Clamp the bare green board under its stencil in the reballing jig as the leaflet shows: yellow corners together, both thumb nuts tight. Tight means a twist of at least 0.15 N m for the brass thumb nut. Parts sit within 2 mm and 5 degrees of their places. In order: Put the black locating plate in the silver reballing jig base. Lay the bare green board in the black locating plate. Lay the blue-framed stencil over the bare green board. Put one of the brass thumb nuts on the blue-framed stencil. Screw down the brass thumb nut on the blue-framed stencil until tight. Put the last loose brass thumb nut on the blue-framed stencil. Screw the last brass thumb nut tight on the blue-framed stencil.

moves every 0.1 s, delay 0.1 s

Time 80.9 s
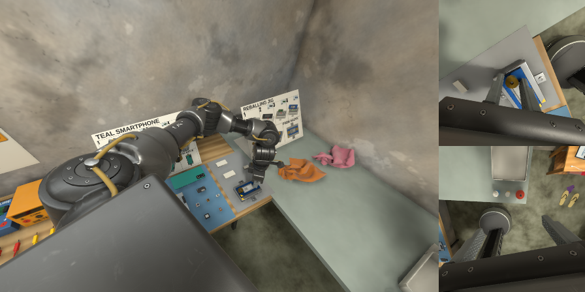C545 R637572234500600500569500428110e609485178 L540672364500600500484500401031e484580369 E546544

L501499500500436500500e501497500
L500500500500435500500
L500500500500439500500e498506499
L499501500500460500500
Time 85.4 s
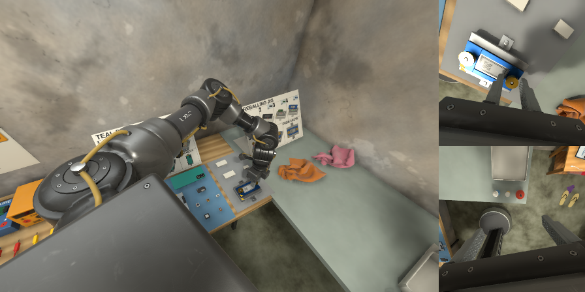C545 R637572234500600500569500428110e609485178 L540672364500600500562500579031e490566370 E546544

L500500501500435500500
L500500500500436500500
L500500500500437500500e495509500
L500500500500436500500
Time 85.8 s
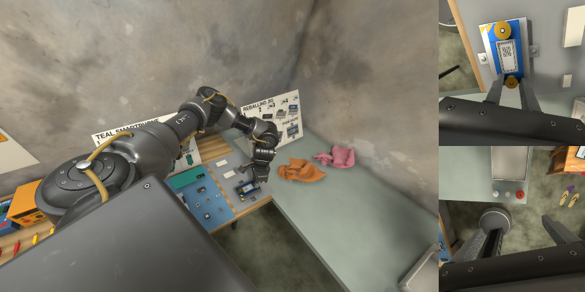C545 R637572234500600500569500428110e609485177 L540672365501600500478500598031e487572370 E546544

L500500500500436500500
L499500500499436500500
L500500500499436500500
L500500500500436500500
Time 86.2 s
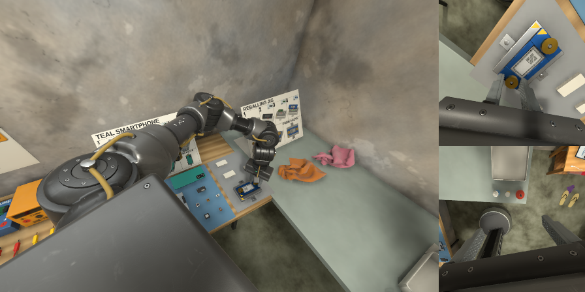C545 R637572234500600500569500428110e609485178 L540672365501600500410501544031e485577370 E546544

L500500499500436501500e499503499
L500500499500436500500
L501499500500436500500e502498500
L499501499499436500500
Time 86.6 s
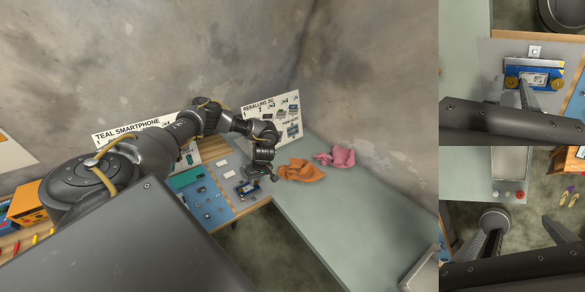C545 R637572234500600500569500428110e609485177 L540672365501600500409501459031e484580369 E546544

L500499501500436500500e502497500
L499501500500436500500
L501499500500435500500e502497500
L500500499499436500500
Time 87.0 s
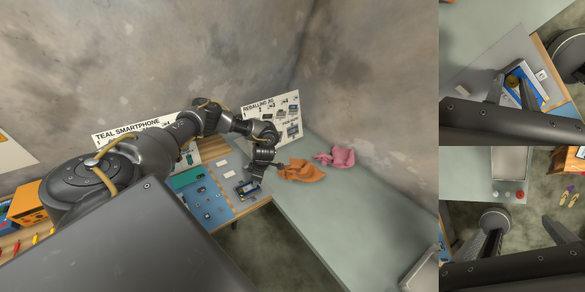C545 R637572234500600500569500428110e609485177 L540672365501600500475501403031e484580369 E546544

L500499500499435500500e502496501
L499501500499436500500
L500500501500440500500
L499500500500460500500e499505499
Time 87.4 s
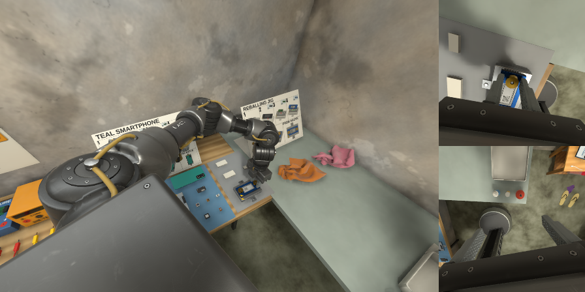C545 R637572234500600500569500428110e609485178 L540672365500600500559500419031e484580369 E546544

L500500500500483500500
hold
hold
hold
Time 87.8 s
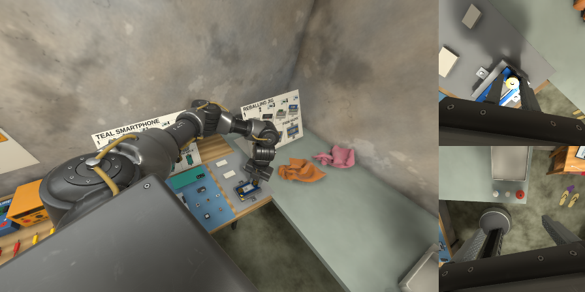C545 R637572234500600500569500428110e609485178 L540672365500600500584500445031e484581369 E546544

L500500500500508500485
L500500500500518500500
L500499500500537500500
L499499500500553500500
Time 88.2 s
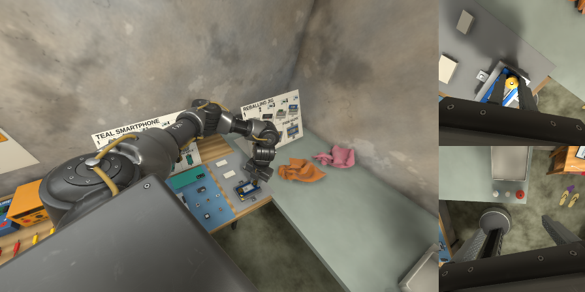C545 R637572234500600500569500428110e609485177 L540672364500600500574500432023e484581369 E546544

L499499500500563500500e504487502
L499500500500565500500
L499499500501564500500
L499499500501564500500e507487501
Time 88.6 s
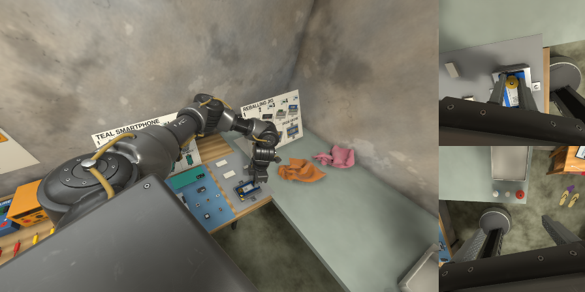C545 R637572234500600500569500428110e609485178 L540673365500600499497499400023e485577369 E546544

L499499500501564500500
L499499500500563500500
L499500500500563500500e508485500
L499500500501564500500
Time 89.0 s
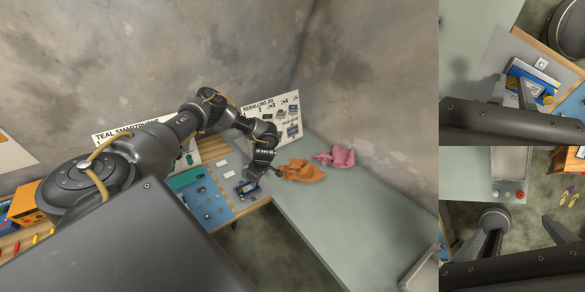C545 R637572234500600500569500428110e609486178 L540673364501600500421500439023e487572370 E546544

L499499500501564500500
L499499500501565500500
L499499500500565500500
L499499500500564500500
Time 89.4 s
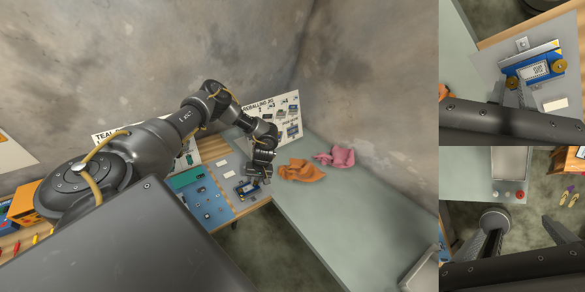C545 R637572234500600500569500428110e609485177 L540673364501600500403501523023e490566369 E546544

L499499500501564500500e505492499
L500499500501564500500e503496499
L500499500500564500500e500500500
L500499500500564500500e501501500
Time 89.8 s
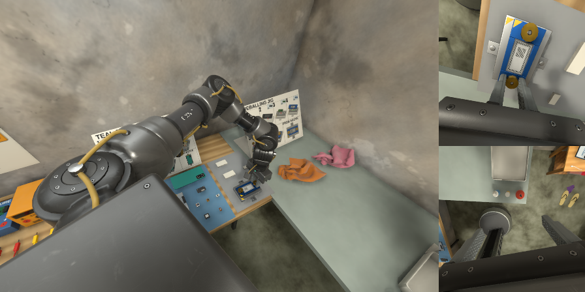C545 R637572234500600500569500428110e609486177 L540673364500600500457500590023e492563369 E546544

L500499500500564500500e500501500
L500499500500565500500e499499500
L500499500500564500500e499499500
L499499500501564500500e498502501
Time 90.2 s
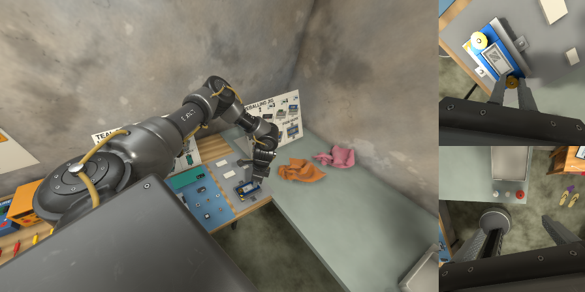C545 R637572234500600500569500428110e609485177 L540673364500600500543500590023e493563369 E546544

L499499500501564500500
L499500500500560500500
L500500500500540500500
L500499500500516500500
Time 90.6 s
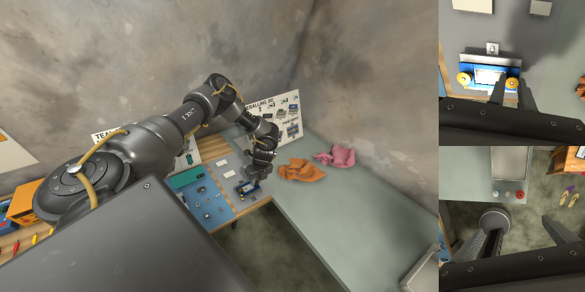C545 R637571234500600500569500428110e609485178 L540672365500600500596500528023e493562369 E546544

hold
hold
hold
hold
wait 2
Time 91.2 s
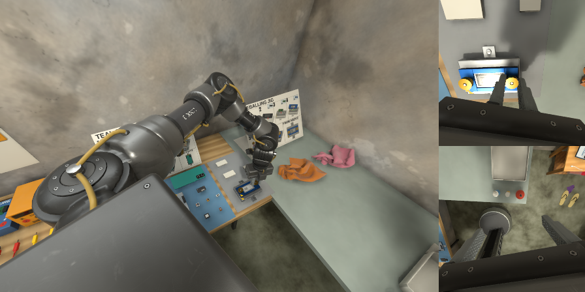C545 R637571234500600500569500428110e609485177 L540672365500600500598500522023e494561368 E546544

hold
L499498500500492500514
L499498500500482500507
L499499500500464500500
L500499499500448500500
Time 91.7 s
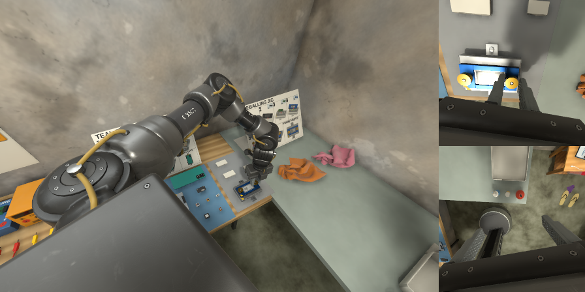C545 R637571234500600500569500428110e609485177 L540672365500600500593500537034e493561369 E546544

L499500499500438500500
L500500500500436500500
L500501500500436500500
L500501500500436500500
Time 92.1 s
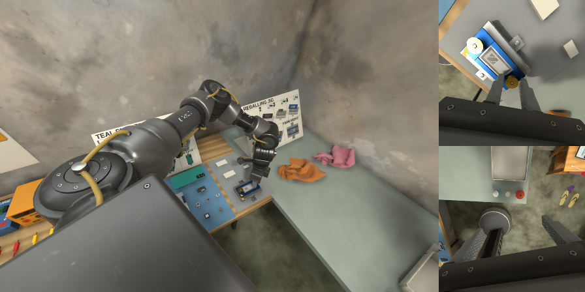C545 R637571234500600500569500428110e609485177 L540672364500600500534500594030e490567370 E546544

L500500500500436500500
L500500500500436500500e493510500
L500500500500436500500
L500500500500436500500
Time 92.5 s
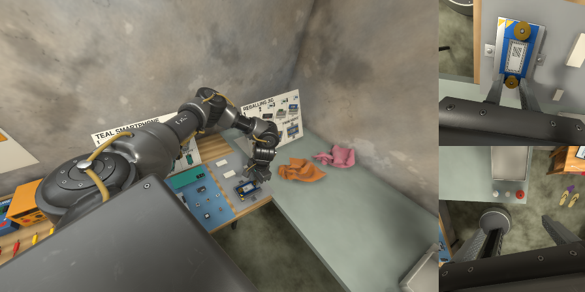C545 R637571234500600500569500428110e609485178 L540672365500600500448500586030e487572370 E546544

L500500500500436500500
L500500500500436500500
L500500500500437500500
L500500499500436500500e496506499
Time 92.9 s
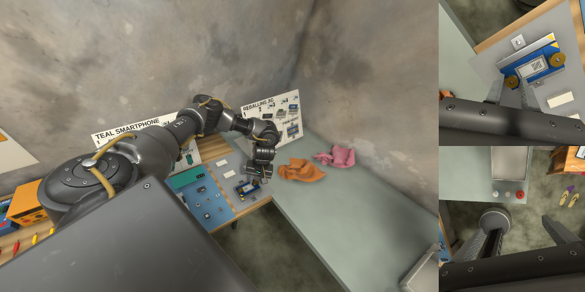C545 R637571234500600500569500428110e609485177 L540672365500600500401500514030e485577369 E546544

L500500500500436500500e499502499
L500500500500436500500e499499500
L500500499500436500500e500499500
L500499500500436500500e500500500
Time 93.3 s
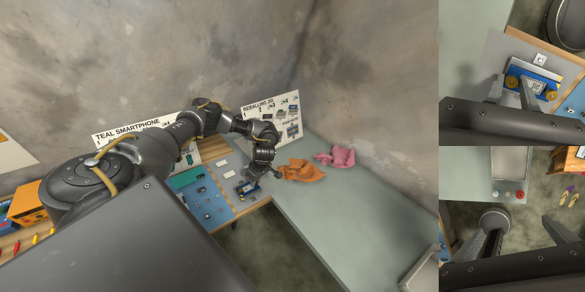C545 R637572234500600500569500428110e609485178 L540672365500600500426500432030e484580369 E546544

L500499500499435500500e500499500
L500500500499435500500e500501500
L500500500500436500500e500500500
L500500500500436500500e500501500
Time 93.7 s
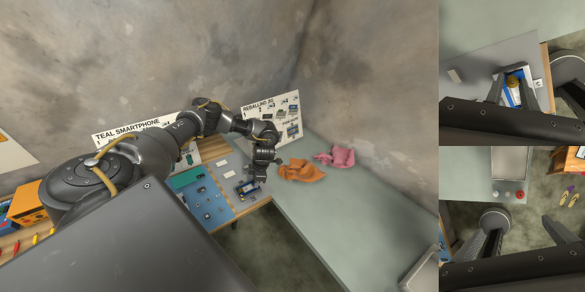C545 R637572234500600500569500428110e609485178 L540672365500600500506500400030e484579369 E546544

L500500500500436500500e500499500
L500500500500440500500
L500500500500460500500
L499500500500483500500
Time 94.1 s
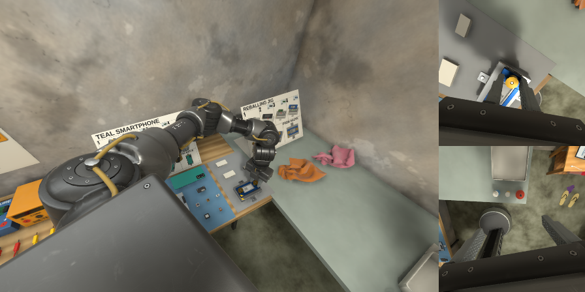C545 R637572234500600500569500428110e609485178 L540672365500600500581500441030e484581369 E546544

hold
hold
L500500499
L500500499500504500486
L500500500500512500500
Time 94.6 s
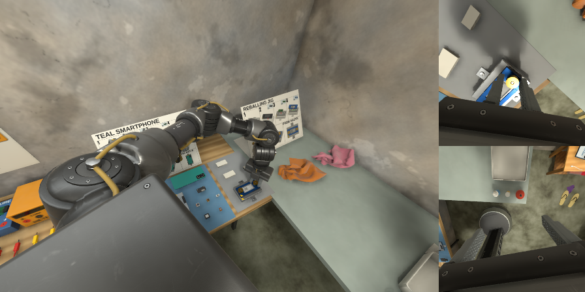C545 R637572234500600500569500428110e609485178 L540672365500600500583500444030e484581369 E546544

L500500500500527500500
L500500500500545500500e504489502
L500500500500558500500
L500500500500564500492
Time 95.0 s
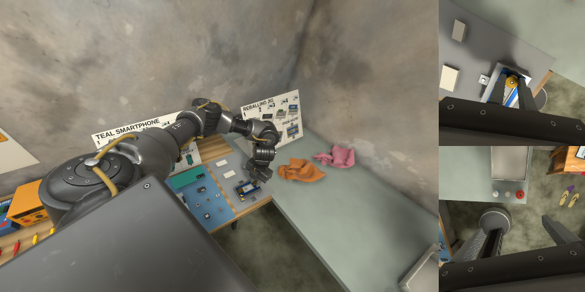C545 R637572234500600500569500428110e609485178 L540672365500600500558500419023e484579369 E546544

L500500500500564500500
L500500500500564500500e506485501
L500500500500564500500
L500500500501564500500
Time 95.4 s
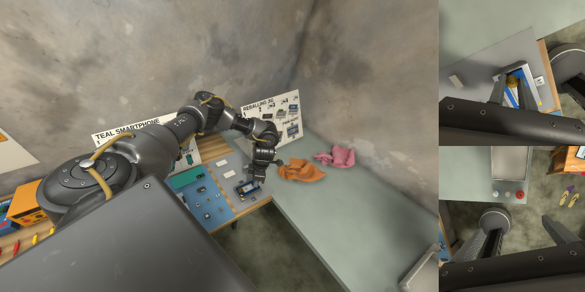C545 R637572234500600500569500428110e609485178 L540672365500600500474500403023e486574370 E546544

L500500500501565500500
L500500500501564500500e509485499
L500500499500564500500
L500500499500564500500
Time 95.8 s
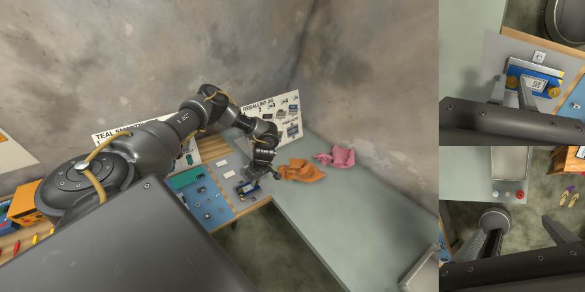C545 R637572234500600500569500428110e609485178 L540673365500600500409500459023e489569370 E546544

L500500499500564500500
L499500499500564500500
L499500499500564500500e504492499
L499500499500564500500e501499500
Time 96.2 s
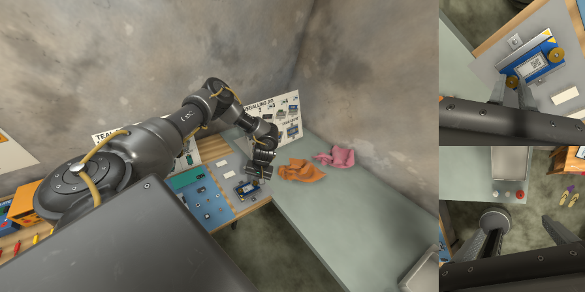C545 R637572234500600500569500428110e609486177 L540673365500600500410500545023e492564369 E546544

L499500499500564500500e497503501
L499500500500564500500
L499500500500564500500e499501500
L499500500501565500500e499501500
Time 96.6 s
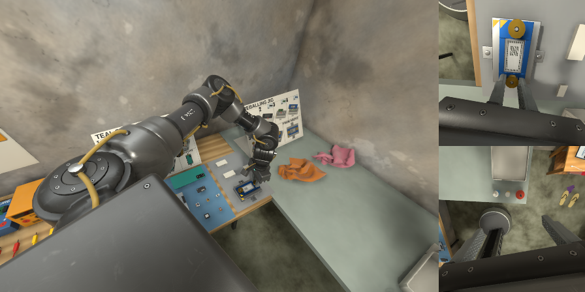C545 R637571233500600500569500428110e609485177 L540672364500600500478500597023e493562369 E546544

L499500500501564500500e499500500
L499500500500564500500e499499500
L499500500500564500500
L499500500500564500500
